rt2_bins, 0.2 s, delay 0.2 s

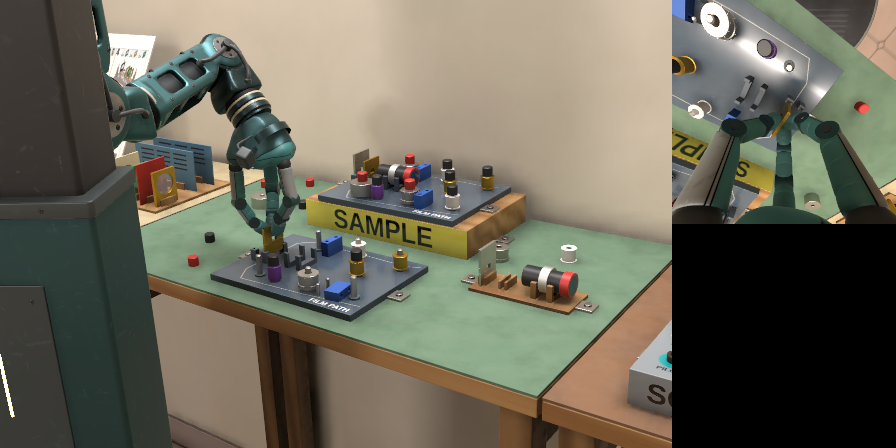R 282 -166 61, -5 -4 -100, 50 87 -6, 1, tips 0 -12 153, 6 4 152, -6 4 152. Base. Camera -840 -434 480, 93 14 -35, 13 -99 -6

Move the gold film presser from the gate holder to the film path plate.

0 128 128 125 128 128 128 255 128 128 128 128 128 128 128 128 128 128 128 128
